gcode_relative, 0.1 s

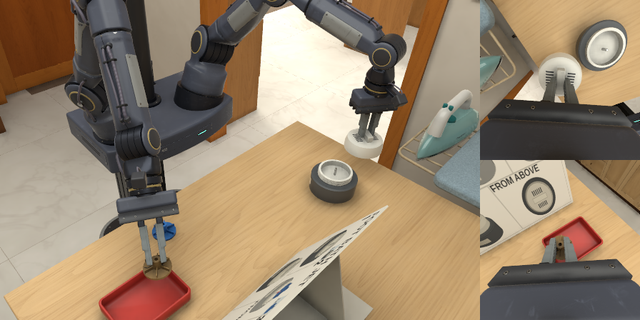R 556 -349 944, 64 -32 -70, -45 -89 0, 15. L 596 283 971, 0 0 -100, -51 -86 0, 15. Base. Camera 1019 -581 1591, -56 54 -63, 68 74 3

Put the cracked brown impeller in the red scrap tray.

T1 G91 G1 X-0.9 Y-1.7 Z-4.9 A0.0 B0.0 C0.0 S0.3
T2 G91 G1 X0.0 Y0.0 Z0.0 A0.0 B0.0 C0.0 S0.0
